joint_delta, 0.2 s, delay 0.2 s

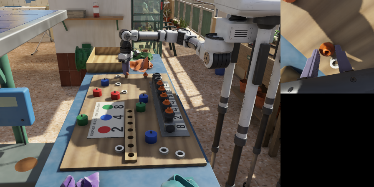R joints 77 94 -86 95 -86 94 -141, 708 -257 54, 0 0 -100, 35 94 0, 33. Torso joints 582. Base. Camera 576 1125 548, 3 -91 -42, -100 -3 0

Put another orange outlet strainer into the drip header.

R500500497504494497503480
